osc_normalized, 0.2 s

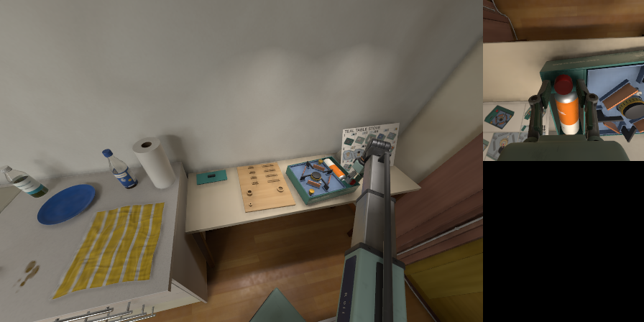R 834 231 101, 0 -1 -100, -86 52 0, 45. Base. Camera 10 230 789, 48 53 -70, 74 -67 0

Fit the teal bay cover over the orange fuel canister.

[-0.004, 0.004, 0.070, 0.000, 0.000, 0.014, 0.05, 0.000, 0.000, 0.000]
